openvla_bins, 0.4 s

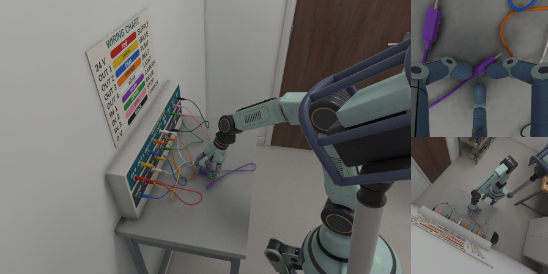R 0 139 1107, -38 73 57, -53 -67 52, 22, tips 0 -19 133, 16 10 133, -17 10 133. Base. Camera 829, -2 -77 -64

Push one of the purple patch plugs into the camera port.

126 137 136 128 128 128 23 128 132 128 126 126 128 132 126 128 128 128 128
